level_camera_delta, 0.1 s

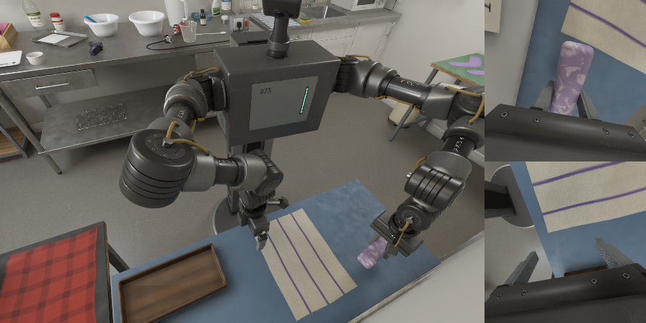R 54 688 356, 1 100 0, 40 0 -92, 110. L 439 681 301, 0 100 0, -57 0 82, 42. Base. Camera 772, 3 73 69, 100 -3 0

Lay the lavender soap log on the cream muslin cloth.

R500500500 L438497497500506500490 B500500500
